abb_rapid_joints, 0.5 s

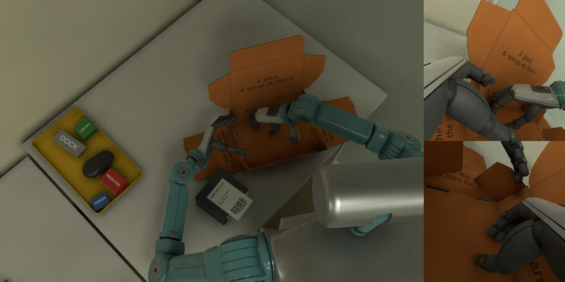R joints 62 10 -64 80 47 -60 3, 540 51 777, 0 0 -100, 57 82 0, 34, tips 17 22 124, 21 70 125, 4 72 125. L joints 14 37 -16 100 109 -35 9, 503 150 855, 1 -98 -18, -100 -1 1, 96, tips 15 12 123, 21 -102 126, 5 -108 125. Torso joints 237. Base. Camera -79 329 2180, 40 -7 -92, -18 -98 -1
T_ROB_R: MoveAbsJ [61.5,10.0,-63.9,79.9,46.9,-60.5,2.8], vmax, fine, tool0;
T_ROB_R: g_MoveTo 33.9;
T_ROB_R: Set_thumb [16.6,22.5,124.1];
T_ROB_R: Set_index [20.8,70.5,124.8];
T_ROB_R: Set_middle [4.1,72.3,125.0];
T_ROB_L: MoveAbsJ [13.9,36.7,-15.5,99.7,108.8,-35.0,9.4], vmax, fine, tool0;
T_ROB_L: g_MoveTo 96.0;
T_ROB_L: Set_thumb [15.2,12.5,122.9];
T_ROB_L: Set_index [21.2,-101.6,125.5];
T_ROB_L: Set_middle [4.5,-107.7,125.0];
Set_torso [237.4];
Set_base [0.0,0.0,0.0];

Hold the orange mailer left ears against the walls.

T_ROB_R: MoveAbsJ [61.3,9.4,-64.4,78.0,46.8,-60.1,2.0], vmax, fine, tool0;
T_ROB_R: g_MoveTo 38.0;
T_ROB_R: Set_thumb [15.6,20.5,124.1];
T_ROB_R: Set_index [20.8,73.0,125.4];
T_ROB_R: Set_middle [4.1,74.4,125.0];
T_ROB_L: MoveAbsJ [14.3,39.5,-18.7,103.7,101.4,-27.0,19.7], vmax, fine, tool0;
T_ROB_L: g_MoveTo 95.5;
T_ROB_L: Set_thumb [15.3,12.2,122.9];
T_ROB_L: Set_index [21.2,-105.0,124.3];
T_ROB_L: Set_middle [-3.3,-106.8,125.3];
Set_torso [236.6];
Set_base [0.0,0.1,0.0];
